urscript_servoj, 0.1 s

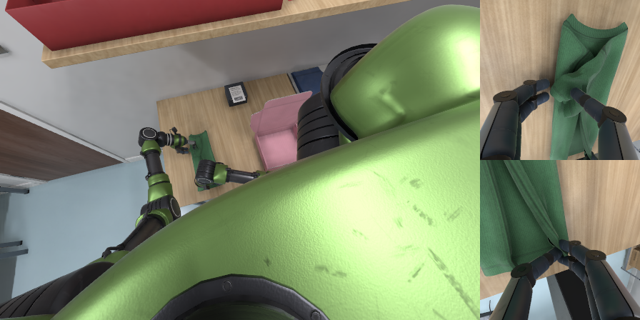R joints -48 -15 112 7 -79 158, 270 -15 837, -11 -32 -94, -32 -89 34, 0, tips 0 -5 146, 12 5 148, -12 2 146. L joints -11 17 70 54 -95 82, 518 12 832, -8 -24 -97, -32 -91 25, 31, tips 0 25 146, 12 -24 147, -12 -23 147. Torso joints 693. Base. Camera 76 -29 1670, 26 -18 -95, -56 -83 0
servoj([-0.8424, -0.2538, 1.9600, 0.1309, -1.3747, 2.7514]) # right
rq_move(255) # right
set_thumb([0.000, -0.005, 0.146]) # right
set_index([0.012, 0.005, 0.148]) # right
set_middle([-0.012, 0.002, 0.146]) # right
servoj([-0.1878, 0.2984, 1.2156, 0.9437, -1.6577, 1.4351]) # left
rq_move(192) # left
set_thumb([0.000, 0.025, 0.146]) # left
set_index([0.012, -0.024, 0.147]) # left
set_middle([-0.012, -0.023, 0.147]) # left
set_torso([0.693])
set_base([0.000, 0.000, 0.0000])

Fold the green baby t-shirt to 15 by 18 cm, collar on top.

set_thumb([0.000, 0.022, 0.129]) # right
set_index([0.012, -0.019, 0.134]) # right
set_middle([-0.012, -0.016, 0.135]) # right
rq_move(211) # left
set_thumb([0.000, 0.019, 0.146]) # left
set_index([0.012, -0.019, 0.146]) # left
set_middle([-0.012, -0.019, 0.147]) # left
